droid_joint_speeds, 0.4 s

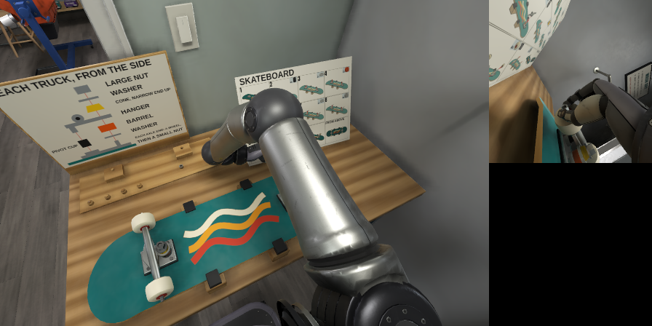R joints 109 7 15 80 102 102 -40, 459 -305 108, -37 -59 -72, -2 -77 64, 3, tips 13 28 105, 13 48 106, 5 38 53, -9 36 47. Torso joints 790. Base. Head -25 52. Camera 120 -32 636, 56 -26 -79, -42 -91 0

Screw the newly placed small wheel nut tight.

[0.00, -0.07, -0.08, -0.01, 0.06, -0.03, 0.00, 1.00, 0.000, 0.000, 0.000, 0.000, 0.000, 0.000, 0.000, 0.000, 0.000, 0.000, 0.000, 0.000, 0.000, 0.000, 0.000, 0.000, 0.00, 0.00]
